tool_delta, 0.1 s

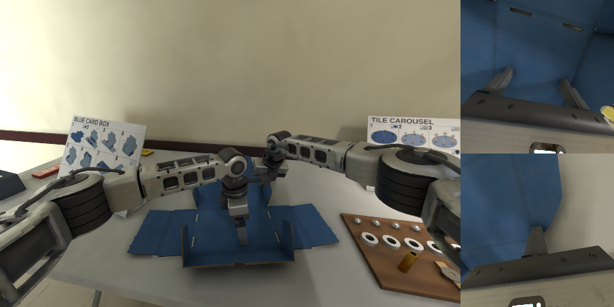R 125 374 531, -11 95 31, 99 10 6, 0. L 31 393 357, 13 99 1, 6 0 -100, 95. Base. Camera 409, 0 42 91, 100 0 0

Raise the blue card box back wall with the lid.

R498502495500500500500 L497500514500500499501 B500500500
